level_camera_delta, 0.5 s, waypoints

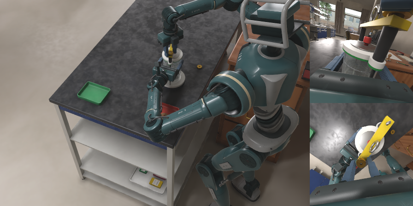R 44 1164 1314, 1 100 0, 84 -1 54, 34. L 56 1267 1374, 42 -2 91, 91 0 -42, 89. Base. Camera 1415, -2 76 65, 100 3 0

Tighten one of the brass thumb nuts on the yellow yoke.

R500500499499369500500 L500501500500500500491 B500500500
